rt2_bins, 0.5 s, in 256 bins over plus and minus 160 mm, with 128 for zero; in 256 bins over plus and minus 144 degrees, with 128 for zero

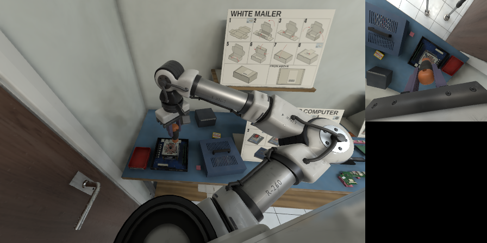R 560 -82 254, 0 -1 -100, -42 91 -1, 31. Base. Head -16 45. Camera 248 -23 622, 68 -20 -71, -28 -96 0

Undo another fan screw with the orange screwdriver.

0 138 126 130 128 128 76 205 128 128 128 128 128
